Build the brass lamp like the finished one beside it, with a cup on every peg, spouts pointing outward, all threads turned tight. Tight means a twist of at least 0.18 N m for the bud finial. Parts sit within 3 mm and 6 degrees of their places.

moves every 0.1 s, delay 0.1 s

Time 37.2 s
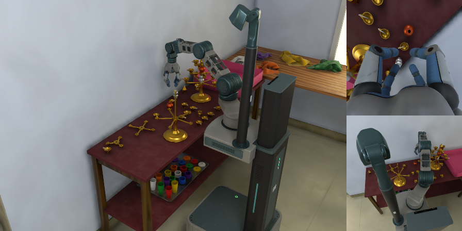C531 R496777821500600500426500567047t500467658i533500657m500533658r467500658e543697767

hold
hold
R502508508503495500500
R505517517508489500500
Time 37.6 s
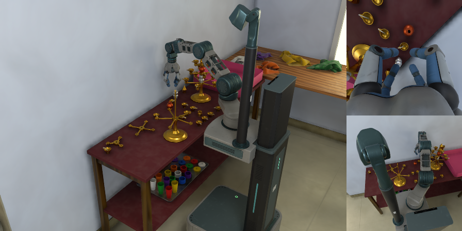C531 R496777821500600501425499566047t500467658i533500657m500533658r468500658e542697767

R507523522512484499500
R508524524515480499500
R508524525517478497500
R508524526517479496500
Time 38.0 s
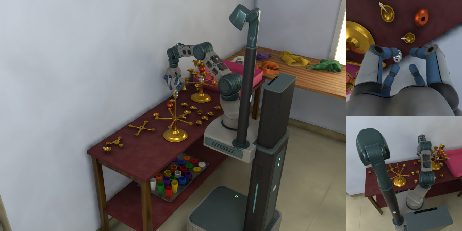C531 R499787831499598518411491545047t500467658i533500657m500533658r467500658e543699767

R507524524515482496500
R507521521512485496500
R504512513508491497500
hold
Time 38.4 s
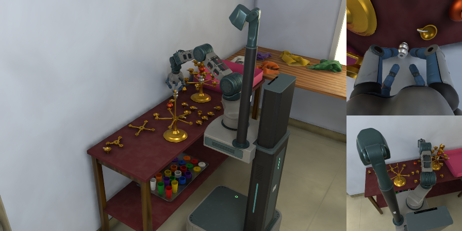C531 R502796841498593536402490520047t500467658i533500657m500533658r467500658e543702768

R500500500
hold
hold
hold
R501508504
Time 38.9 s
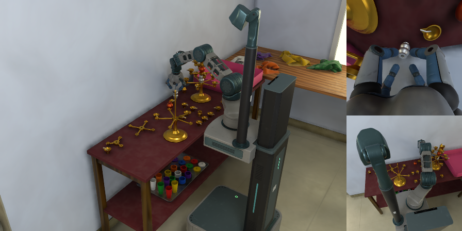C531 R503797842498593537402491519047t500467658i533500657m500533658r467500658e543703768

R502517507
R501521508e500518507
R499518507500500501500t500506500i495500500m500494500r505500500e500517507
R500514506
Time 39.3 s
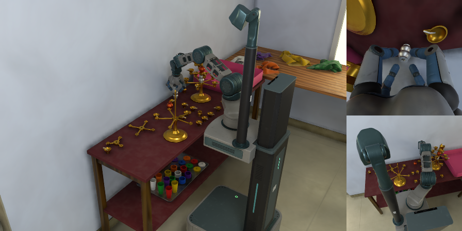C531 R503802844498593537402491519047t500467658i533500657m500533658r467500658e543707770

R499510504t500506500i495500500m500494500r505500500
R499506502t500506499i495500500m500494499r505500500
R500504501t500506500i495500500m500494500r505500500
R500503501t500506500i495500500m500494500r505500500
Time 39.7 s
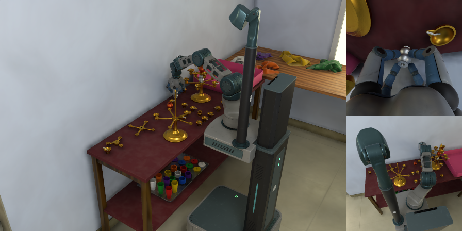C531 R503807846498593537402490519033t500474658i527500657m500527658r473500658e542711772

R500503501t500500499i495500500m500499500r501500500
R500502501t500504498i496500499m500495498r505500498
Rt500509496i490500495m500488494r513500494
Rt500513495i485500492m500481491r520500491
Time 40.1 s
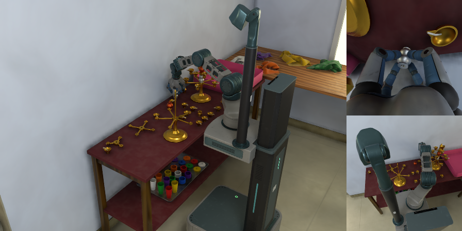C531 R503808846498593538402490519029t500476658i523500658m500525658r474500658e542712772

Rt500513494i484500491m500480490r521500490
R500499498i484500492
R501489491499499500500
R501478481499496499500
